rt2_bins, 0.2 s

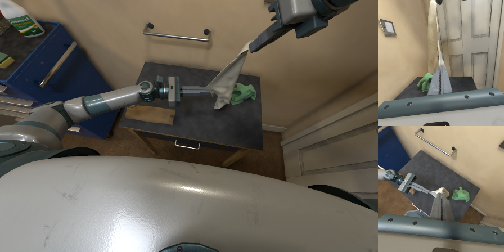R 508 -121 1205, 41 29 -86, 48 -88 -7, 2. L 513 -8 978, 21 -98 -5, -98 -21 0, 2. Base. Camera 114 9 1471, 41 6 -91, 15 -99 0

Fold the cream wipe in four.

0 126 114 126 125 127 155 246 126 128 132 142 131 113 254 128 128 128
